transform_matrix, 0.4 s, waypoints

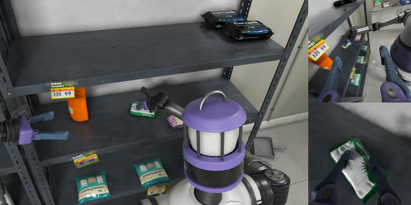R 765 -28 39, 72 18 -67, 24 -97 0, 48. L 365 380 370, 32 -88 -36, -94 -35 3, 100. Camera -294 299 975, 73 -27 -63, -30 -95 5
right matrix: 0.656 0.236 0.717 0.765 0.157 -0.972 0.176 -0.028 0.738 -0.003 -0.675 0.039; gripper: 0.048
left matrix: 0.152 -0.935 0.320 0.365 -0.324 -0.353 -0.878 0.380 0.934 0.029 -0.357 0.370; gripper: 0.100

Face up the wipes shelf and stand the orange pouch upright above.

right matrix: 0.661 0.269 0.700 0.755 0.189 -0.963 0.192 -0.020 0.726 0.005 -0.688 0.032
left matrix: 0.153 -0.935 0.319 0.366 -0.325 -0.353 -0.878 0.379 0.933 0.030 -0.357 0.370
